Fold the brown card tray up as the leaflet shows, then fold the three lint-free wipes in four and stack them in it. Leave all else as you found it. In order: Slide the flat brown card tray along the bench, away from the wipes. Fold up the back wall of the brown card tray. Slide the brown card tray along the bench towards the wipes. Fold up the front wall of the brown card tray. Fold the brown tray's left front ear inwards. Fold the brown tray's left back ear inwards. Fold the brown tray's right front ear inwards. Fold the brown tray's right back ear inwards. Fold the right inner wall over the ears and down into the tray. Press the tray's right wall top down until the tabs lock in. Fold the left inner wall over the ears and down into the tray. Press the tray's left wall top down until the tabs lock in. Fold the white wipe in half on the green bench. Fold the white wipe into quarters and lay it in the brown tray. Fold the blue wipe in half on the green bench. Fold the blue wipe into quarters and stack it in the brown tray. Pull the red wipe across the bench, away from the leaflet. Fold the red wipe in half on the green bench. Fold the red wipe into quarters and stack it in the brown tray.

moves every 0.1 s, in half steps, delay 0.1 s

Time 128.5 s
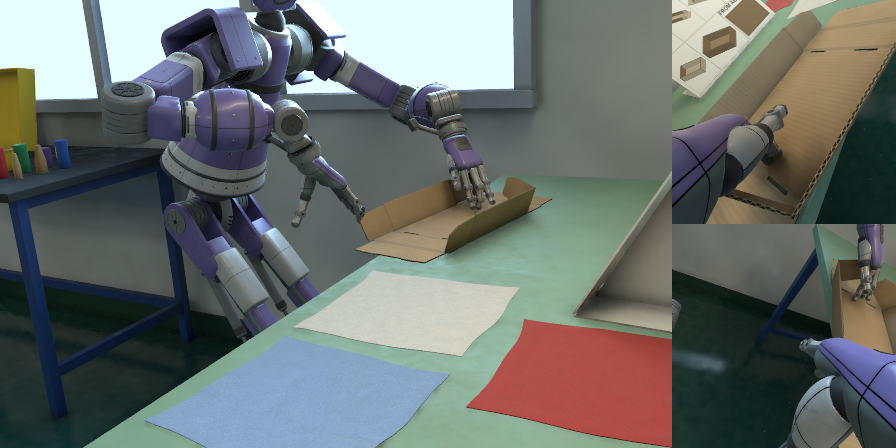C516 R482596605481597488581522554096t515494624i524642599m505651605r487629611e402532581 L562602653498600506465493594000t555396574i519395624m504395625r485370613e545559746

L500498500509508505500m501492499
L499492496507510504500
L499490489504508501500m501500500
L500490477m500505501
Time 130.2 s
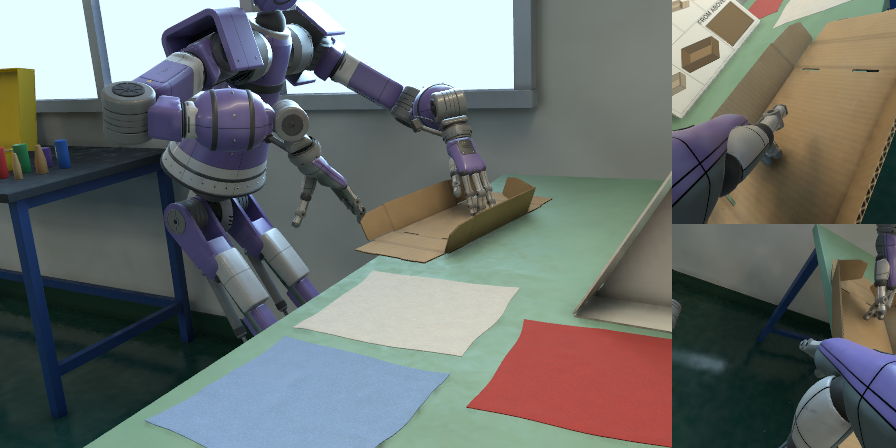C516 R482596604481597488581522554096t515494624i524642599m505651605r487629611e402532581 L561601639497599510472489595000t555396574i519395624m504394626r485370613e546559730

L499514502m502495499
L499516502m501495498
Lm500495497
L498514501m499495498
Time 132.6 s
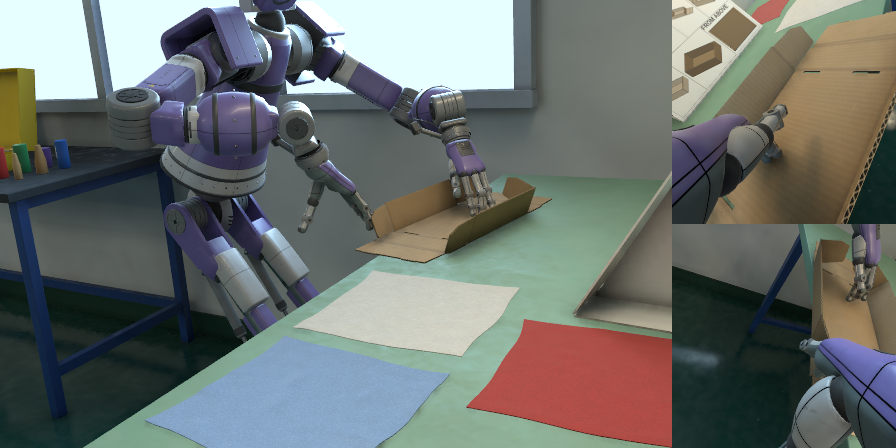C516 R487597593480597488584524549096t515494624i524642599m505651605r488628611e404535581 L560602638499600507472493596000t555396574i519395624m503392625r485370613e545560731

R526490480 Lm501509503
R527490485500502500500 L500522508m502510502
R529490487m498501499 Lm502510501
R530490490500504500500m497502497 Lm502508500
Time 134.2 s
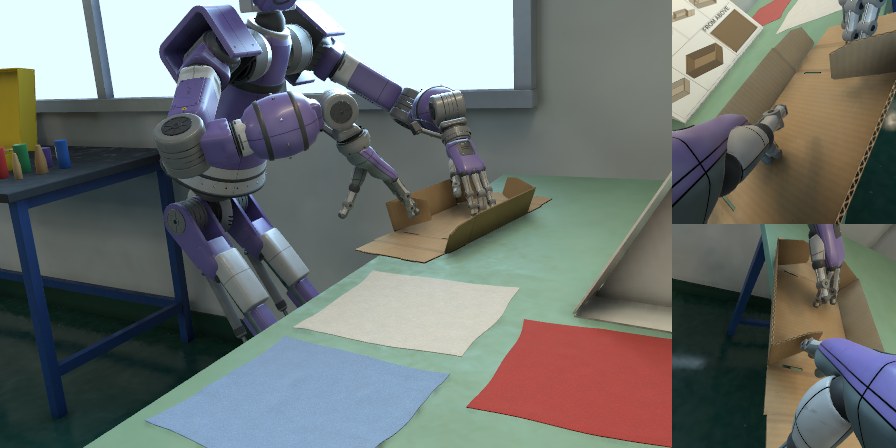C516 R507592597478597491590524537096t515494624i524642599m505650606r487628611e425550582 L561602637499600506472494596000t555396574i519395624m504393626r485370613e545560731

R511504526500504500500i500502498 L497522510m502507500
R508506523500504500500i500502498 L497520510m501507500
R503504518i500501498 Lm501509501
R501504513500502500500i500501498 L498520508m500511502
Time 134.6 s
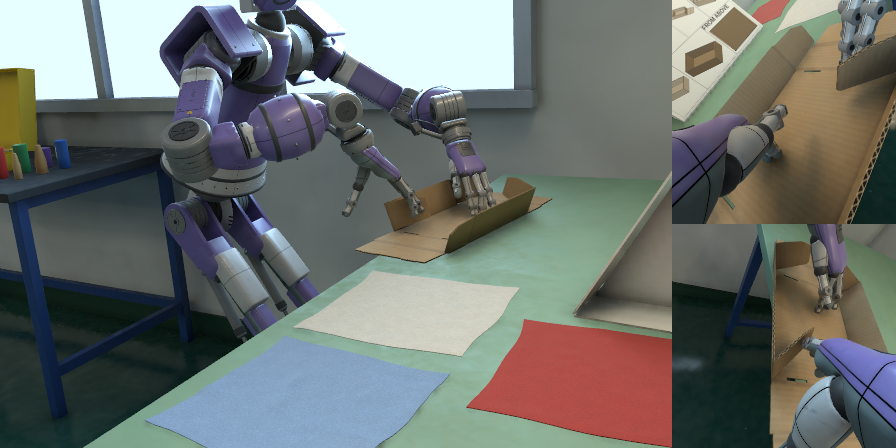C516 R509593602478597492591524535096t515494624i523644596m505651605r487628611e427552583 L561602638499600507472493596000t555396574i519395624m505392624r485370613e545560731

Lm500510503
R501502502i500502497 Lm499508504
Lm499506504
L498522508m499506504
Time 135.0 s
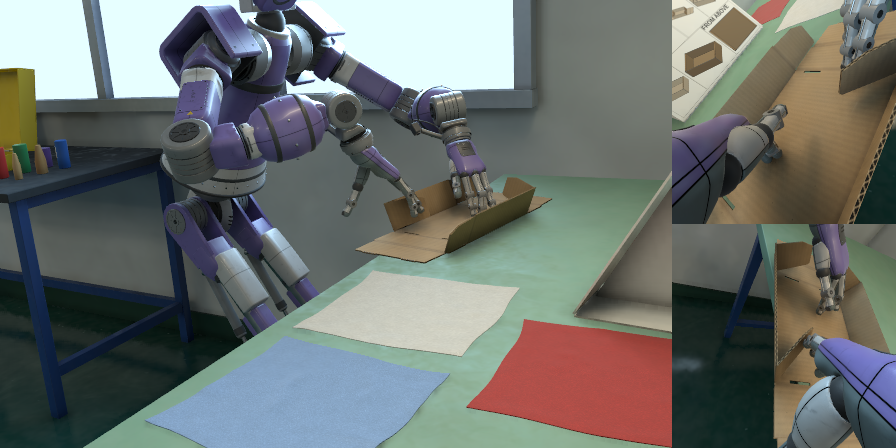C516 R509593603478597492591524534096t515494624i522645594m505651605r487628611e427552583 L561602638499600507472493596000t555396574i519395624m504392625r485370613e545560731

Ri500501498 Lm499507504
Ri500501498 Lm499508503
R504502499i500501497 L500522508m500508502
Ri500501497 Lm501509501
Ri500501497
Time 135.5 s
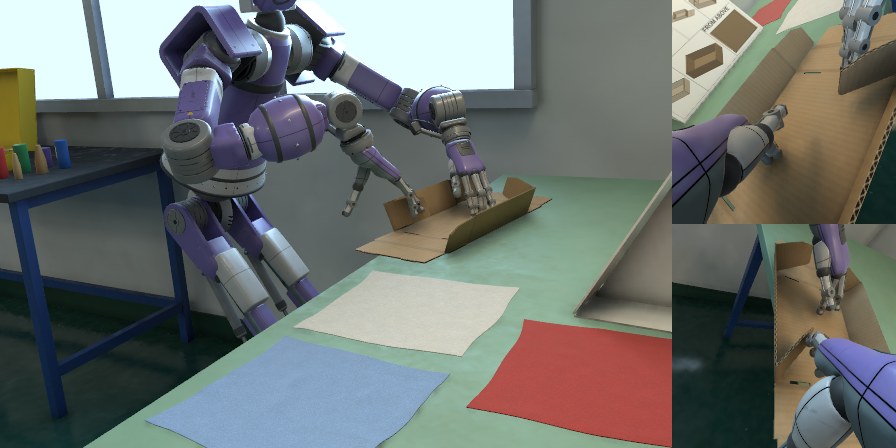C516 R509594603478597492591524534096t515494624i522646591m505651605r487628611e427553583 L561602637499600506472494596000t555396574i519395624m503393626r485370613e545560731

Lm501509500
Ri500501498 Lm501510501
Ri500501498 Lm501511501
R498498491i500501497 Lm501511503
R495494482500502500500 Lm500509503
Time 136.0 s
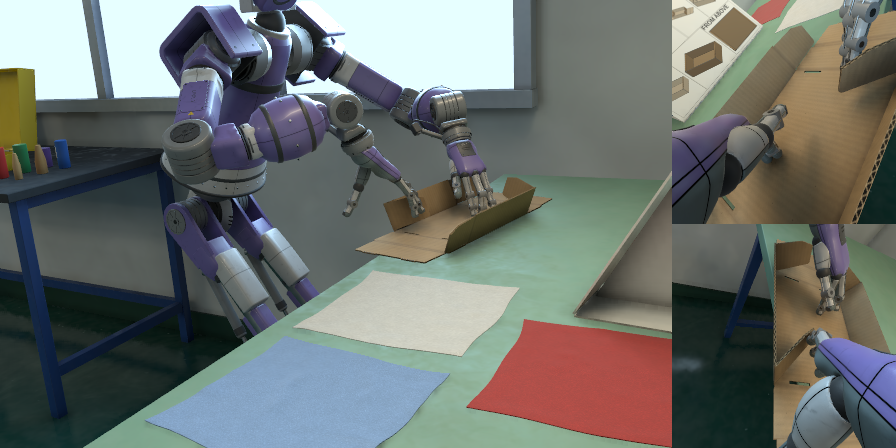C516 R509594603478597492591524534096t515494624i521647588m505651605r487628611e427553583 L561602637499600507472493596000t555396574i519395624m504393624r485370613e545560731

R490488470500504500500i500501497 L497520510m500507504
R486484463500504500500 Lm499506504
R483478456499506502500
R484474452499506502500 Lm499507504
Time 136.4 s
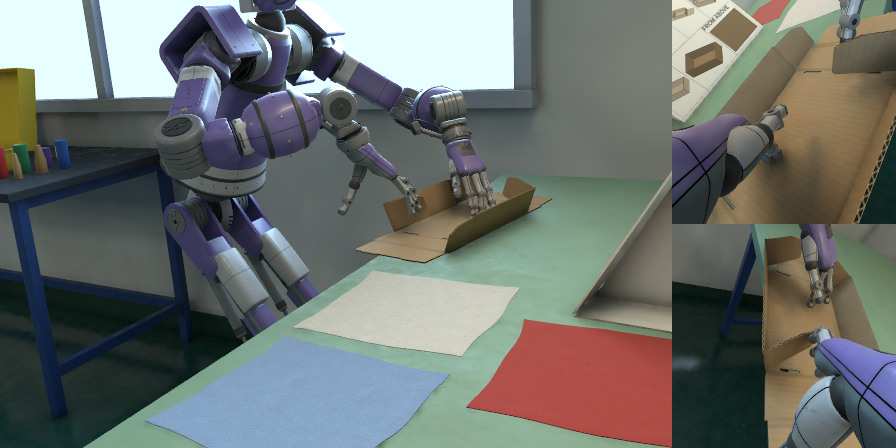C516 R507591597478597492592524532096t515494624i521648585m505651604r487628611e425550582 L561602638499600507472493596000t555396574i519395624m504392625r485370613e545560731

R487464451500508500500 Lm499509503
R488460453500510500500 Lm500510502
R492464456500512500500 Lm500509501
R499476460500512500500 L500522508m501508500
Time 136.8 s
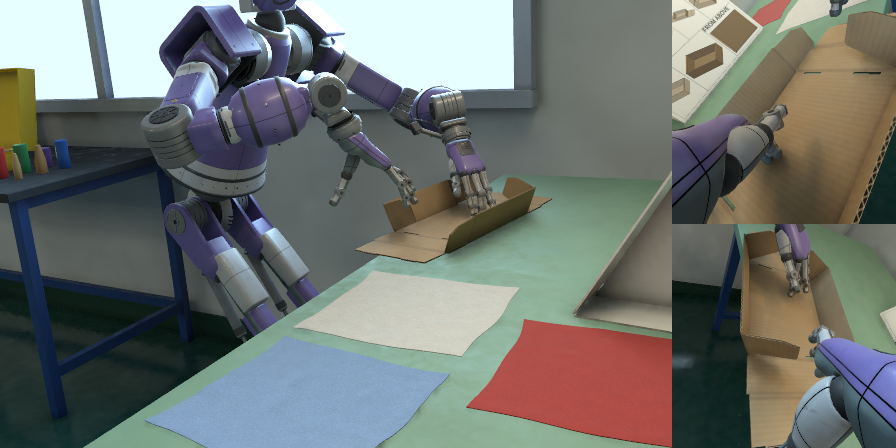C516 R503583587477597493594524526096t515494624i521648585m505651605r487628611e421544580 L561602638499600506472494596000t555396574i519395624m504393626r485370613e545560731

R511488462499512502500 Lm501507500
R527494464499510502500 Lm501508500
R542496462500510500500 Lm500510501
R551498460500510500500 Lm500511503
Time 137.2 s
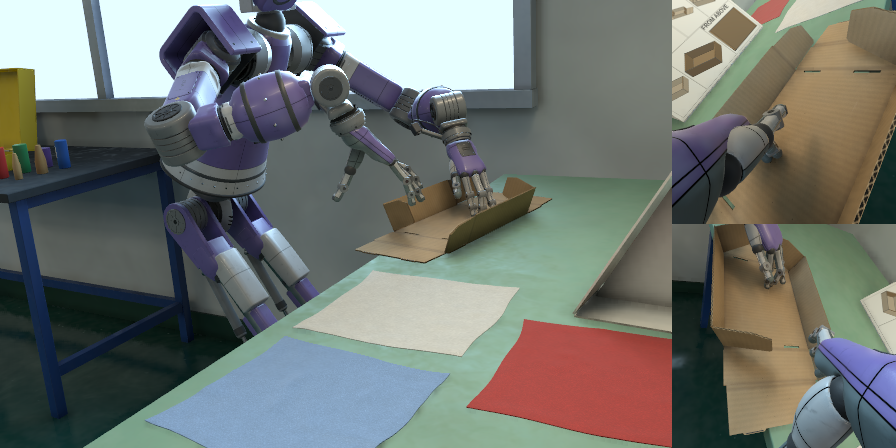C516 R507580580476597495595524518096t515494624i521648585m505651605r487628611e423543579 L561602638499600507472493596000t555396574i519395624m504392623r485370613e545560731

R556500462500510500500 L498520508m500508504
R560500463500510500500 Lm500506504
R561502467498510501500 Lm499506504
R563504470498510501500 Lm499506504
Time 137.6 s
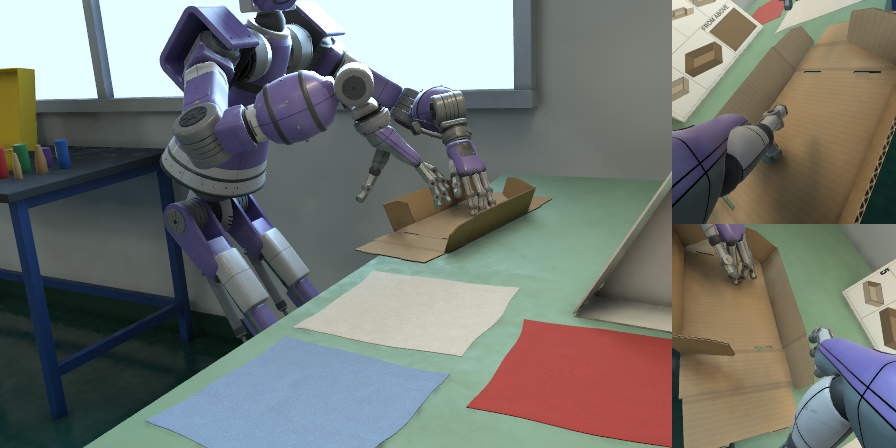C516 R518580572476597498596525511096t515494624i521648585m505651604r487628611e435545579 L561602638499600507472493596000t555396574i519395624m504392625r485370613e545560731

R562510472499510502500 Lm499507504
R562514472499510502500 Lm500508503
R550518479497510503500 Lm500508502
R535522485497508503500 L500522508m500509500
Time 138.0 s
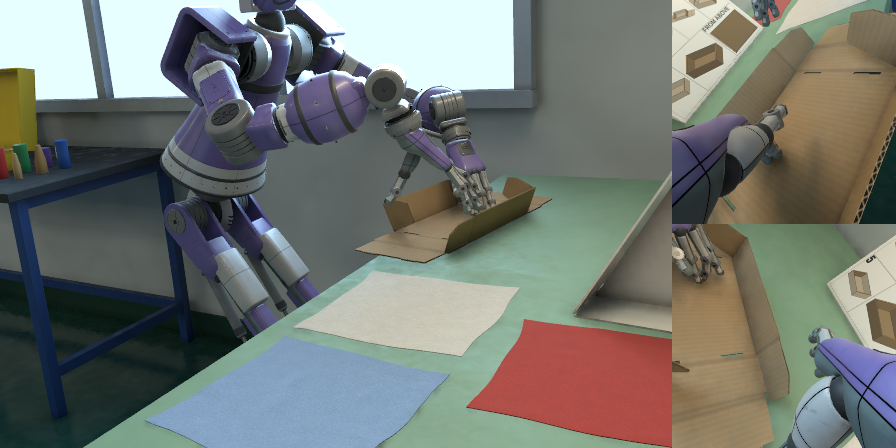C516 R530582566473596500596527504096t515494624i521648585m505651604r487628611e450545582 L561602637499600506472494596000t555396574i519395624m504393626r485370613e545560731

R519532491498506501500 L497522510m500507500
R509542496e503508505 Lm500506500
R504544499 Lm500508501
R502540501 Lm501510502
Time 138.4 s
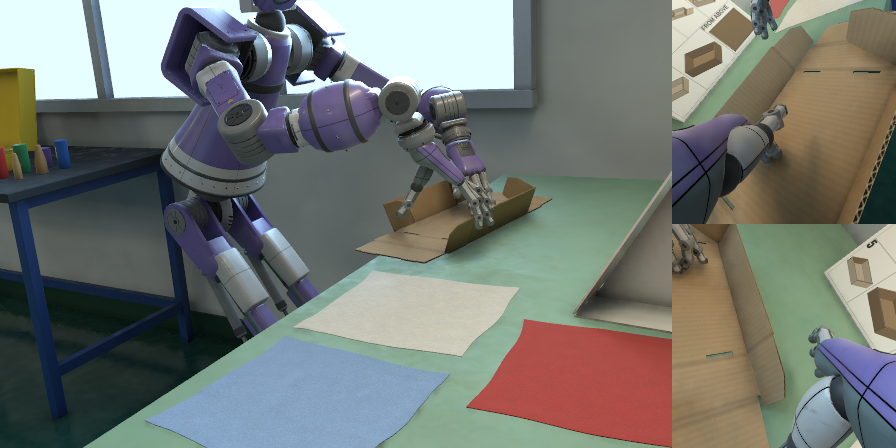C516 R534589565472596500596528500096t515494624i521648585m505651604r487628611e455546584 L561602638499600507472493596000t555396574i519395624m504392624r485370613e545560731

R502526501 Lm501511503
L498520508m501509503
Lm501507504
R500502500 L498522508
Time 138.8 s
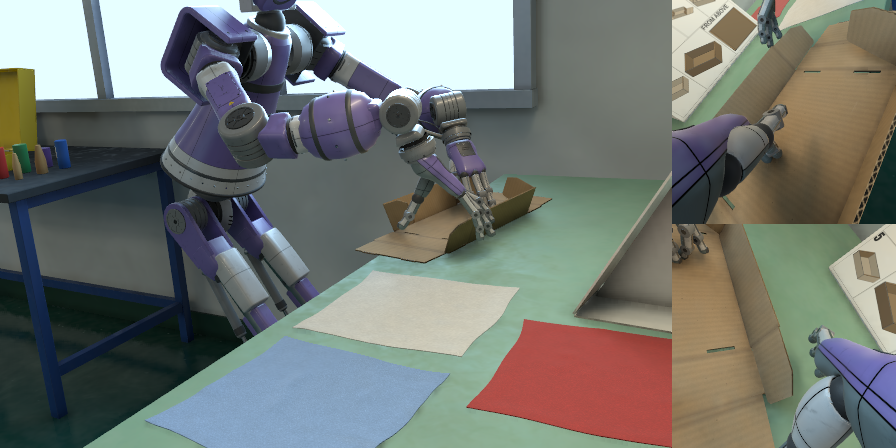C516 R534593565472596499596528500096t515494624i521648585m505651604r487628611e455548584 L561602638499600507472493596000t555396574i519395624m504392624r485370613e545559731

Lm501506504
R499506498 L498522508m501507504
R497510497 Lm500508503
R491516495502500501500 Lm500509502
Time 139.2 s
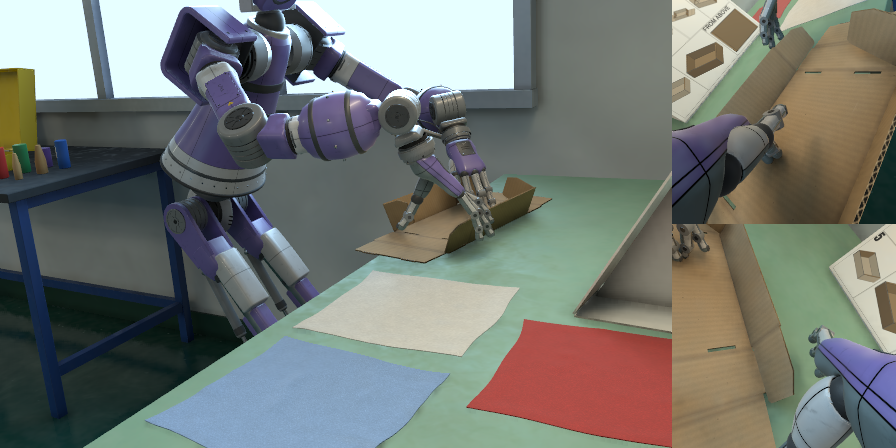C516 R534593565472596499596528500096t515494624i521648585m505651604r487628611e454548584 L561602638499600506472494596000t555396574i519395624m504392626r485370613e545559731

R487520496 Lm500510501
R480518496 L498522508m499508500
R478512498500498500500
R474504497500496500500 Lm500509500
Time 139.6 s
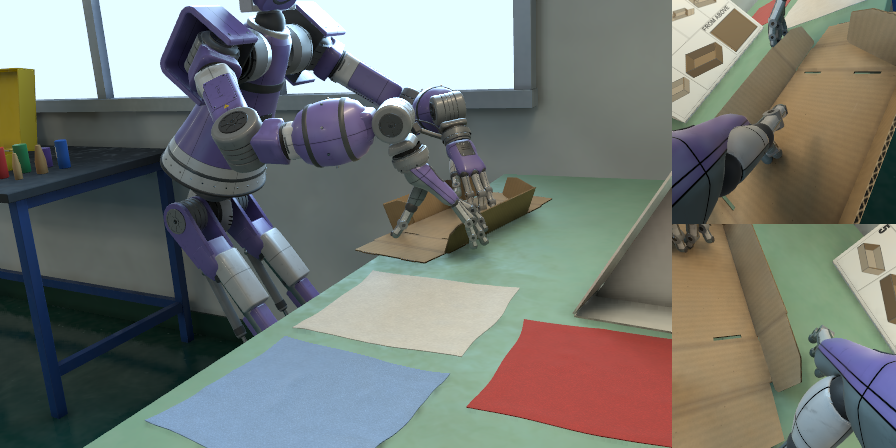C516 R529597564472596500596528501096t515494624i521648585m505651604r487628611e450550584 L561602637499600507472493596000t555396574i519395624m504393624r485370613e545560731

R473498499500494500500 Lm500510502
R472494503500492500500
R474494509500492500500 Lm501508504
R476494512502492501500 L497520510m501506504
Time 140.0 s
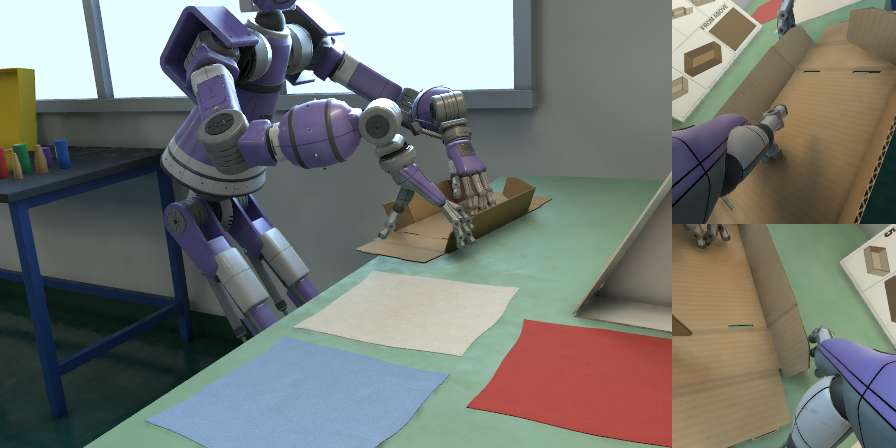C516 R524596564473596498596527505096t515494624i521648585m505651604r487628611e445550583 L561602638498600507472493596000t555396574i519395624m504392624r485370613e545559731

R477494514502492501500 Lm501506504
R477494514499492502500i500500499 L498522508m501507504
R478494519499492502500i500500498 Lm501508504
R484494520502492501500i500500498 Lm501509503
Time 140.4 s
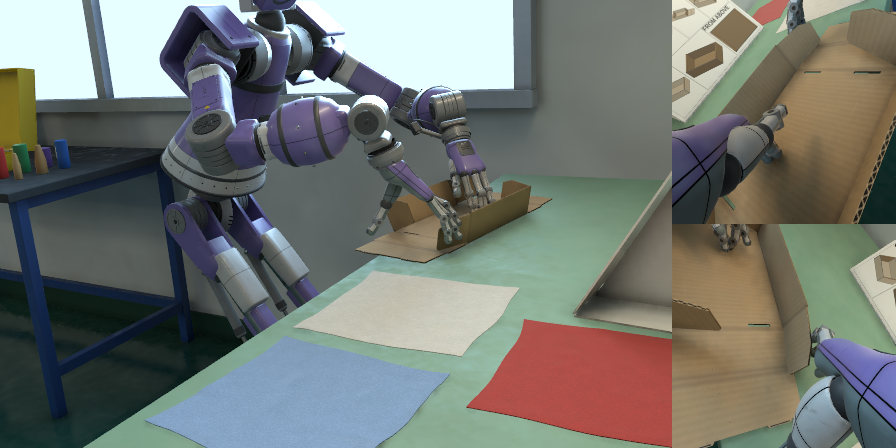C516 R519595568473596497596528511096t515494624i521649584m505651604r487628611e440549582 L561602638499600506472493596000t555396574i519395624m504392626r485370613e545559731

R489494524502492501500i500501498 Lm501510501
R495496526500490500500i501501498 L498522508m500508500
R498494529500490500500 Lm500507500
R502494530502490501500 Lm500508500
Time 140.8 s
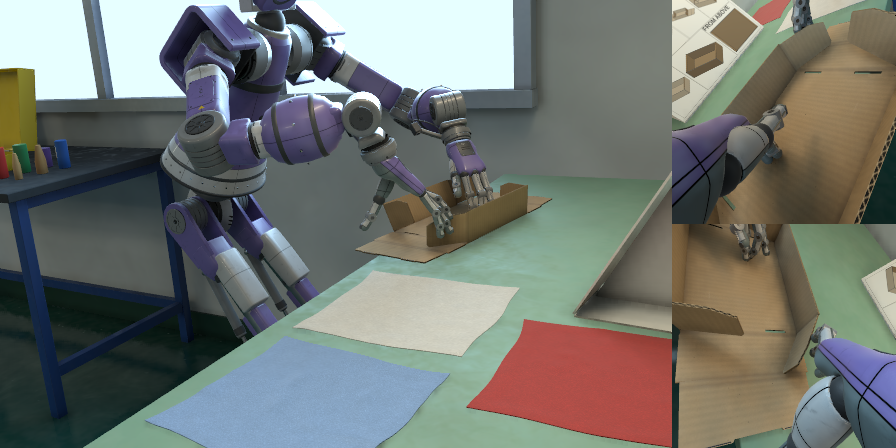C516 R517593572473596495595528516096t515494624i519649582m505651604r487628611e436549581 L561602637499600507472493596000t555396574i519395624m504393625r485370613e545560731

R506494529502492501500 Lm500509501
R511494528500492500500 L498520508m500510502
R513494529500492500500 Lm500508504
R513496527500492500500i500500499 Lm500506504
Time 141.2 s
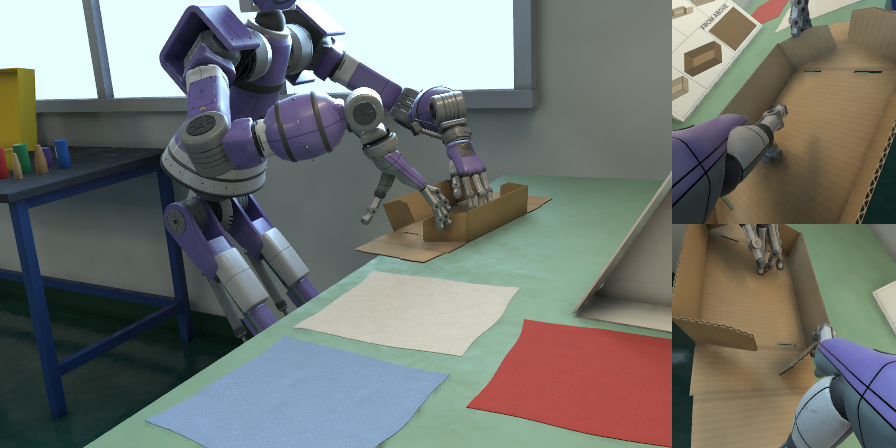C516 R518592578473596494594528521096t515494624i520649581m504650605r487628611e437550582 L561602638499600507472493596000t555396574i519395624m504393624r485370613e545560731

R516496525500492500500m502501499
R518498524500492500500m504502498 Lm501506504
R521500522500492500500m505503497
R524500519500492500500m506504496
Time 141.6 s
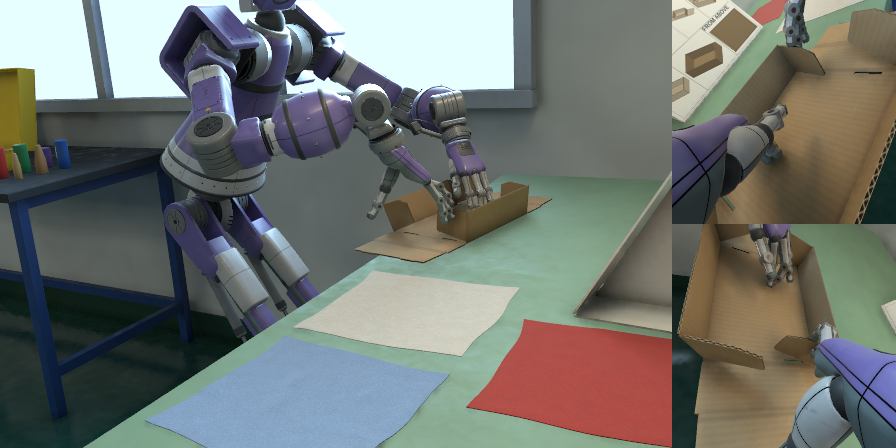C516 R521591584473596493592528526096t515494624i520649580m504650605r487628611e440551582 L561602638499600507472493596000t555396574i519395624m504393626r485370613e545559731

R526502518502490501500m504504496 Lm501507502
R525504513502492501500m500502497 Lm501507500
R524504511500494500500m495500500 L498522508m501505500
R521504506500496500500m491501498 Lm500505499
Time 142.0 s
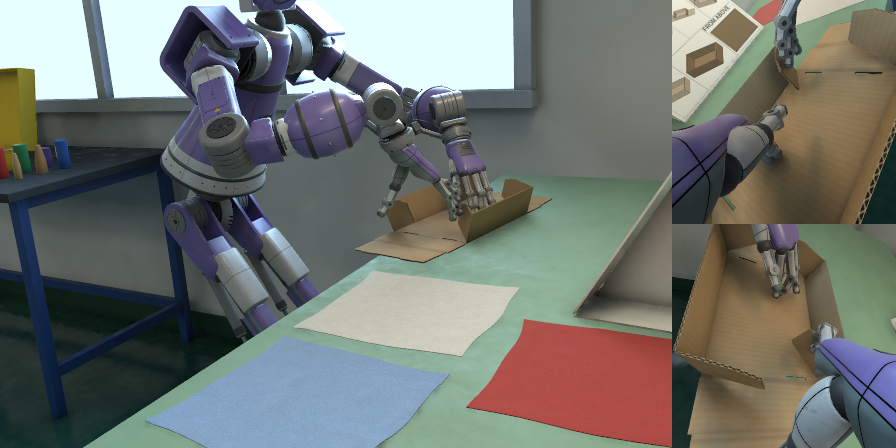C516 R526591587474596492591528532096t515494624i520649580m508653602r487628611e445551584 L561602638499600507472493596000t555396574i519395624m504393625r485370613e545560731

R517502505501496498500m490498501 Lm500506500
R510502501m493498501 Lm499507501
R504502499m498496504 L498518508m499509504
Rm505496504 L498520508m499506504
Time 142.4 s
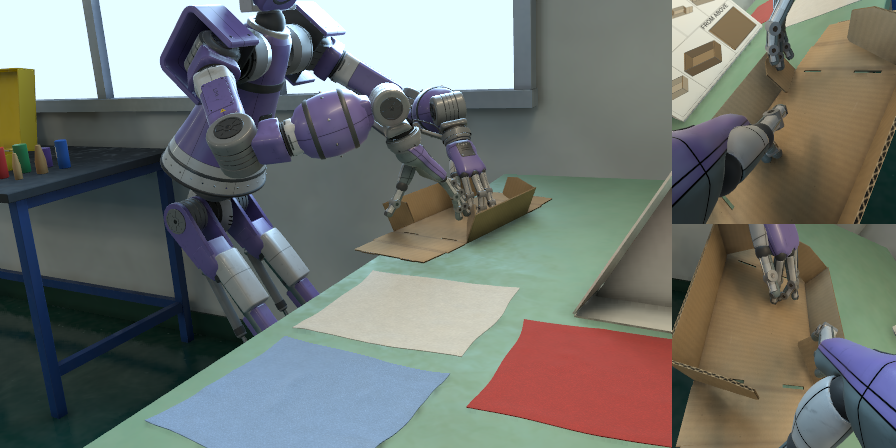C516 R529592588475596491590527534096t515494624i520649580m498651603r487628611e448552585 L561602638498600507472493596000t555396574i519395624m504392623r485370613e545560731

Rm511496504 Lm500506504
Rm512499502 Lm501506504
Rm511500500
Rm505503498 Lm501507504
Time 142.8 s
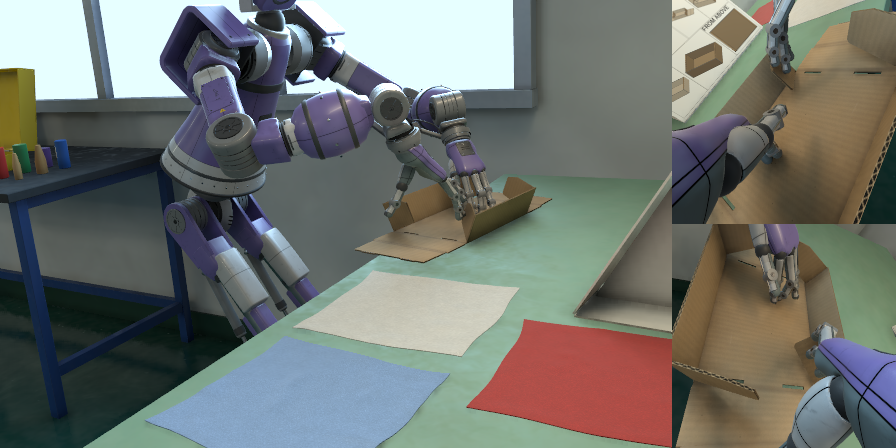C516 R529592588475596491590527534096t515494624i520649580m510647608r487628611e448552585 L561602638499600507472493596000t555396574i519395624m504393626r485370613e545560731

Rm497507493 Lm501507503
Rm488509490 L498522508m501507501
Rm488505494 Lm501507500
Rm488504494 Lm500505499
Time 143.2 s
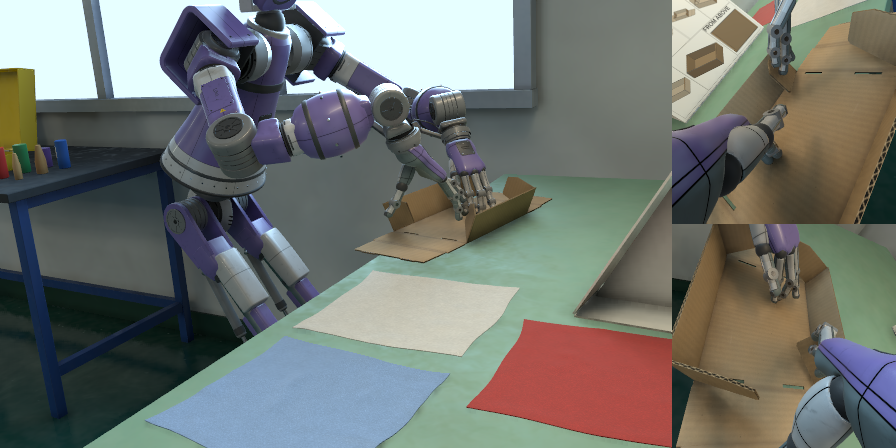C516 R529592588475596491590527534096t515494624i520649580m505653603r487628611e448552585 L561602638499600506472494596000t555396574i519395624m504393626r485370613e545560731

Rm490504494 Lm500507500
Rm495504494
Rm503504494 Lm500509503
Rm512504494 L498520508m500508504
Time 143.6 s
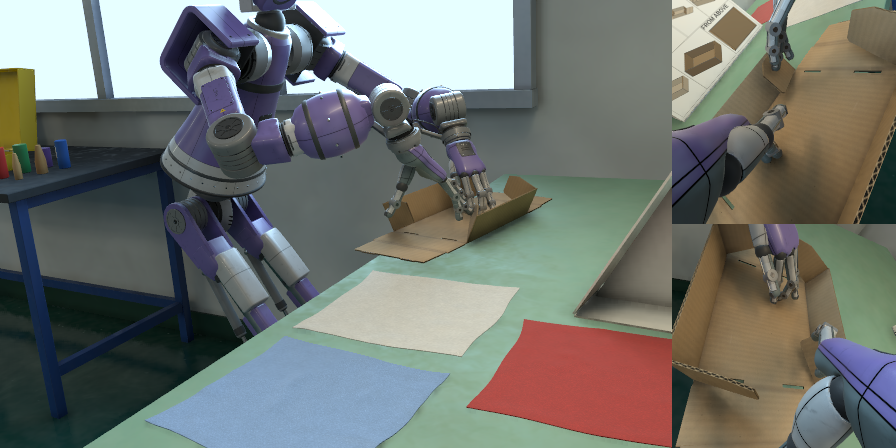C516 R529592588475596491590527534096t515494624i520649580m496656598r487628611e448552585 L561602638499600507472493596000t555396574i519395624m504392623r485370613e545560731

R499500498m512504494 Lm500506504
R491498493m512504494 Lm500506504
R480496488500498500500m508504493
R469494483501498498500m502504494 Lm501507504
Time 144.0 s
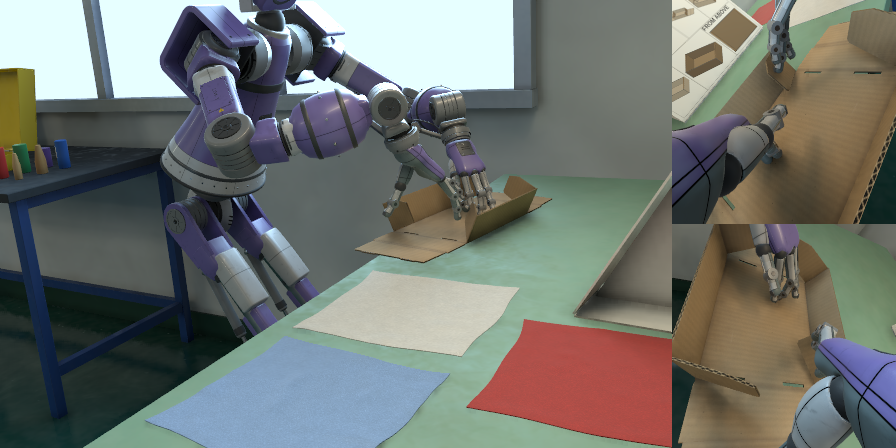C516 R527591587475596491590527534096t515494624i520649580m511658596r487628611e447552584 L561602638499600507472493596000t555396574i519395624m504393625r485370613e545560731

R464490480501496496500m494502497 Lm501508503
R459486476501496496500m492498503 L498522508m501508502
R458482473501496496500m495494508 Lm501508500
R456478471503492497500m498492510 Lm501507500
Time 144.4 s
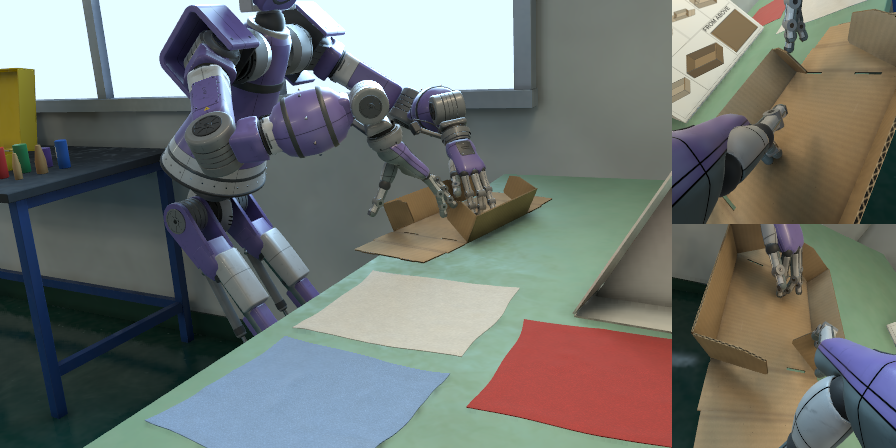C516 R520589583478597491590524536096t515494624i520649580m505659595r487628611e439550582 L561602638499600506472494596000t555396574i519395624m504393626r485370613e545560731

R458474472504490495500m500494507e454472485 Lm500507500
R458472472504490495500 L498520508m500508501
R458476472504490495500 Lm500509502
R458484473504490495500 Lm500510503
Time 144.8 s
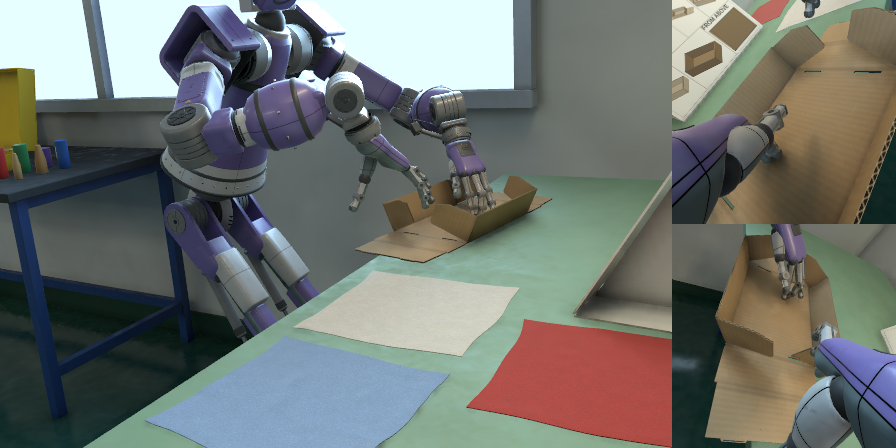C516 R511583577482598491588520543096t515494624i520649580m505651604r487628611e429545579 L561602638499600507472493596000t555396574i519395624m504393624r485370613e545560731

R457494475504490495500 L498520508m500507504
R451504476506490493500 Lm500506504
R449512475506488493500
R449518475506488493500 Lm501507504
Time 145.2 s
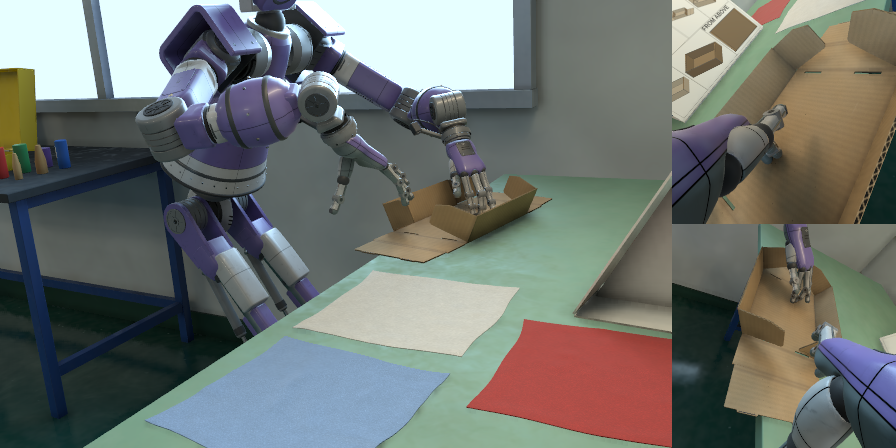C516 R501582572488599493586514550096t515494624i520649580m505651604r487628611e419541579 L561602638499600507472493596000t555396574i519395624m504393625r485370613e545560731

R450522478504490493500
R450526478504490493500 Lm501508502
R454526481506488493500
R459528482506488493500 L498522508m500507500
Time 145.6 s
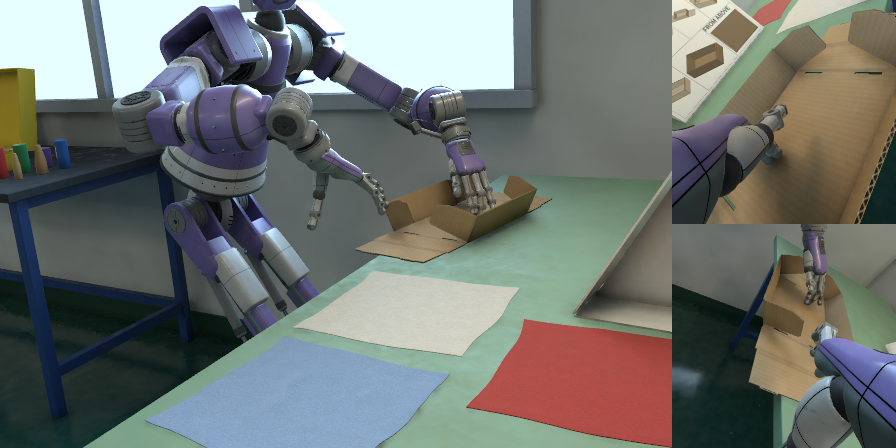C516 R490587568494600495582508557096t515494624i520649580m505651604r487628611e409537580 L561602638499600506472494596000t555396574i519395624m504393626r485370613e545560731

R463530483506490493500 Lm500506500
R467534484507492491500 L498520508m500506500
R470540487509492490500 Lm500507500
R474546489509492490500 Lm500509502
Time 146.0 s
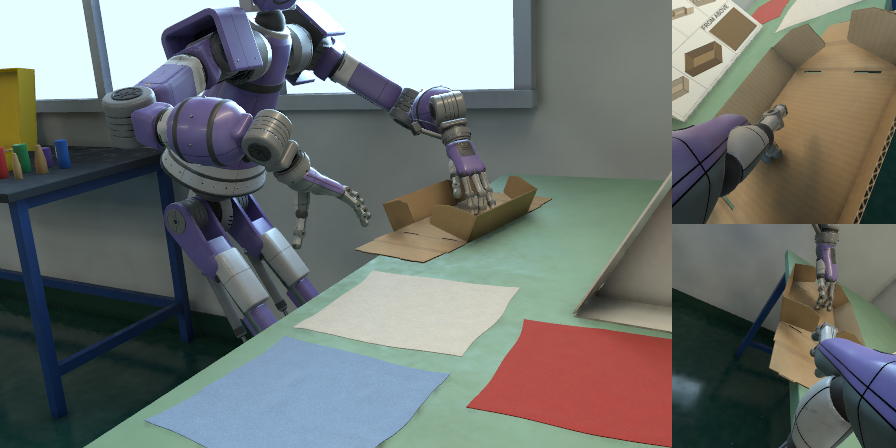C516 R482594565501600501577498564096t515494624i520649580m505651604r487628611e403535581 L561602638498600507472493596000t555396574i519395624m504392623r485370613e545560731

R476550489509492490500 Lm500509503
R479552492508492492500 L498520508m500506504
R483548493508492492500
R489540495505494495500 Lm501506504
